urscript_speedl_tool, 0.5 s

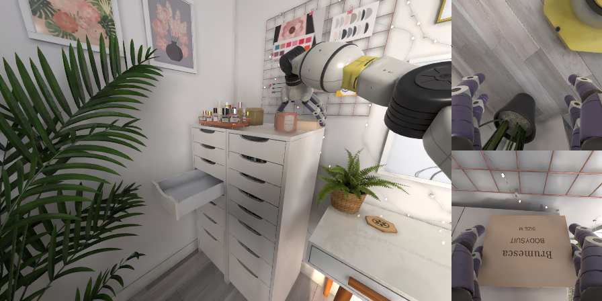R 431 53 903, 41 77 49, 76 0 -65, 202, tips 29 -117 234, 29 118 234, -29 125 231, -29 -124 231. L -363 928 83, -4 97 26, 6 26 -96, 202, tips 29 117 235, 29 -116 235, -29 -116 235, -29 116 235. Camera 1264, 0 26 96, 100 0 0

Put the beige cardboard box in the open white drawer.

speedl(in_tool([-0.013, 0.028, -0.008, -0.24, 0.05, 0.28]), a=5) # right
rq_move(0) # right
set_thumb([0.000, 0.000, 0.000]) # right
set_index([0.000, 0.000, 0.000]) # right
set_middle([0.000, -0.015, 0.003]) # right
set_ring([0.000, 0.012, 0.003]) # right
speedl(in_tool([0.000, 0.000, 0.000, 0.00, 0.00, 0.00]), a=5) # left
rq_move(0) # left
set_thumb([0.000, 0.000, 0.000]) # left
set_index([0.000, 0.000, 0.000]) # left
set_middle([0.000, 0.000, 0.000]) # left
set_ring([0.000, 0.000, 0.000]) # left
